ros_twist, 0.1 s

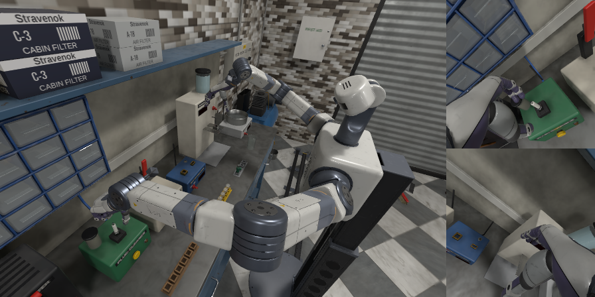R 612 -130 440, 0 0 -100, 100 0 0, 96, tips 15 -12 123, 21 106 124, 4 106 125, -13 107 122, -28 104 102. L 658 485 277, 5 1 -100, -100 0 -5, 50, tips 15 -15 125, 24 -79 125, 6 -79 125, -10 -40 66, -22 -39 60. Camera 218 728 848, 30 -76 -57, -91 -41 7

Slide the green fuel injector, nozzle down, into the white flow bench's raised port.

right_twist: {linear: {x: 0.000, y: 0.000, z: 0.000}, angular: {x: 0.00, y: 0.00, z: 0.00}}
right_gripper: {position: 0.096}
right_thumb: {thumb_x: 0.000, thumb_y: 0.000, thumb_z: 0.000}
right_index: {index_x: 0.000, index_y: 0.000, index_z: 0.000}
right_middle: {middle_x: 0.000, middle_y: 0.000, middle_z: 0.000}
right_ring: {ring_x: 0.000, ring_y: 0.000, ring_z: 0.000}
right_little: {little_x: 0.000, little_y: 0.000, little_z: 0.000}
left_twist: {linear: {x: -0.102, y: -0.004, z: 0.026}, angular: {x: 0.00, y: 0.00, z: 0.00}}
left_gripper: {position: 0.051}
left_thumb: {thumb_x: 0.000, thumb_y: 0.000, thumb_z: 0.000}
left_index: {index_x: 0.000, index_y: 0.000, index_z: 0.000}
left_middle: {middle_x: 0.000, middle_y: 0.000, middle_z: 0.000}
left_ring: {ring_x: 0.000, ring_y: 0.000, ring_z: 0.000}
left_little: {little_x: 0.000, little_y: 0.000, little_z: 0.000}
